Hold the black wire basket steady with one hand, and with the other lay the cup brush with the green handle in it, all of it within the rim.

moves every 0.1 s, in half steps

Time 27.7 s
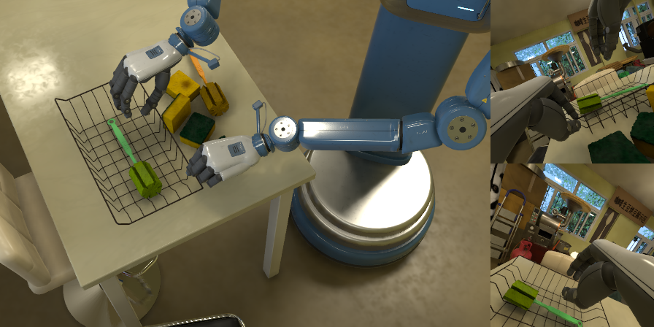C560 R432827477467586461421452462030t521541676i530592678m506592678r482593673l461596655e495767622 L471862449439579493570557542000t521450676i524427678m509436589r486440580l469440572e637805456

Lt500501500i500499500
Lt500501500i499498500
L504496502t500505500i499494500m500501502r500500502l500501501
L505496503t500509500i498486500m500501507r500503504l501502505
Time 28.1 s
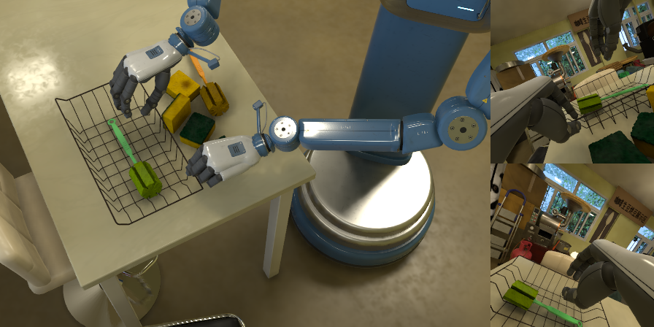C560 R432827477467586461421452462030t521541676i530592678m506592678r482593673l461596655e495767622 L471862449439579493570557542002t521454676i523424677m509437590r486441581l468441573e637805455

Lt500511501i498483501m500501506r500502508l501502504
L505492503t500511501i498484501m500501509r500501506l501502507
L512484503t500506500m500499506r500500504l500501505
L521472503t500502500m500498505r500500503l500500504
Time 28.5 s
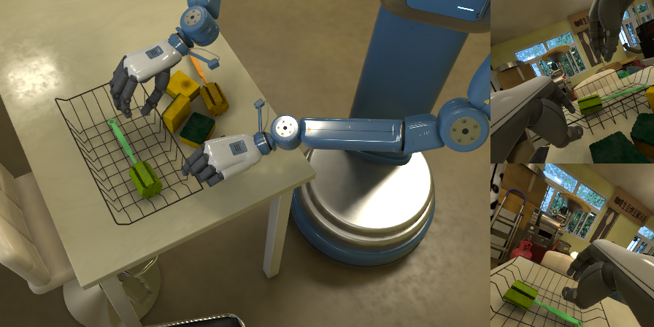C560 R432827477467586461421452462030t521541676i530592678m506592678r482593673l461596655e495767622 L473860449439579493570557542022t521465676i521406678m509437600r486443588l469443580e638805454

L532454502t500499500m500500503r500500503l501500502e524486458
L542438505t500498500m500500503r500500503l501500502e531478444
L546426506t500497500r500500503l501500502e536472439
L546422506t500498500m500500503r500500503l500500502e531472444
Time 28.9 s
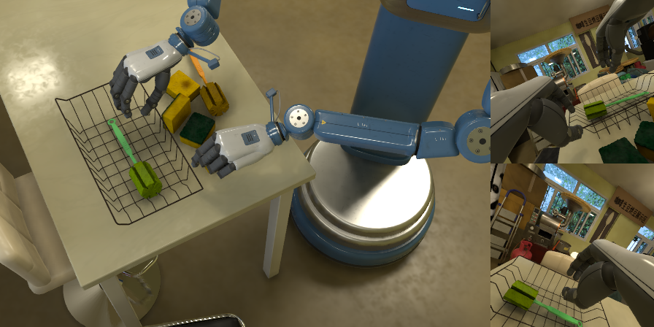C560 R432827477467586461421452462030t521541676i530592678m506592678r482593673l461596655e495767622 L481847450439579493569558542020t521463677i521405678m509437603r486443592l470443583e646802444

L538432505l500501502e523472453
L528448507501502498500
L518466504m499501501r500500501l501501501
L512480503
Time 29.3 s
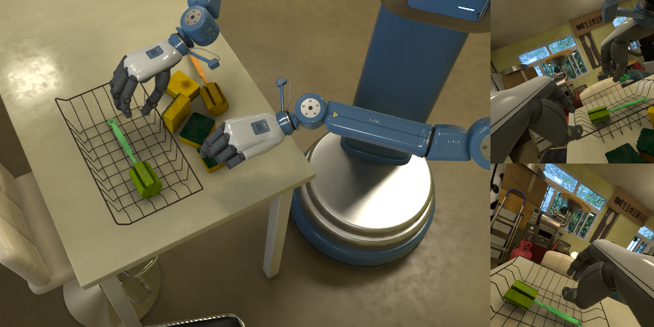C560 R432827477467586461421452462030t521541676i530592678m506592678r482593673l461596655e495767622 L486838450439579493570558542019t521462677i521405678m509438605r486443594l470445585e651798437

hold
hold
hold
hold
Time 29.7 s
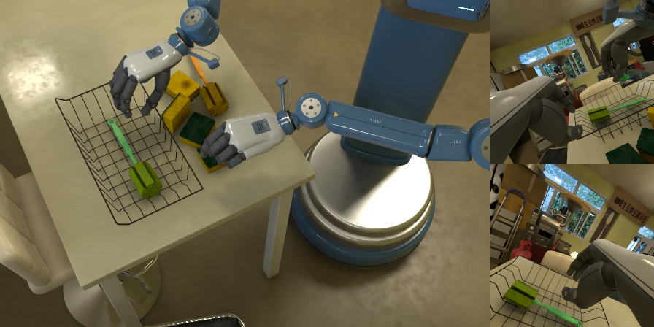C560 R432827477467586461421452462030t521541676i530592678m506592678r482593673l461596655e495767622 L486838450439579494570557542019t521462677i521405678m509438606r486443594l470445585e651797436

Li501500500
hold
hold
hold
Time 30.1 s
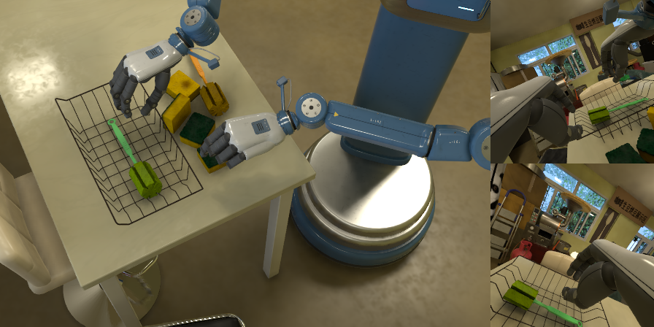C560 R432827477467586461421452462030t521541676i530592678m506592678r482593673l461596655e495767622 L486838451439579494570557542019t521462677i523405678m508438606r486443594l470445585e651797436

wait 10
Li499500500
hold
hold
hold
hold
hold
hold
hold
Lm499500500
Li501500500
done
